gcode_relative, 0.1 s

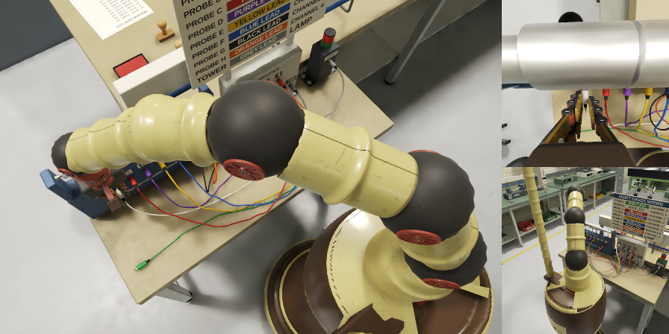R 570 438 124, 5 0 -100, 2 -100 0, 12. Camera 146 345 986, 32 -25 -92, -58 -81 2

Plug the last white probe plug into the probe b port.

G91 G1 X3.5 Y0.1 Z0.1 A0.0 B0.0 C0.0 S0.2
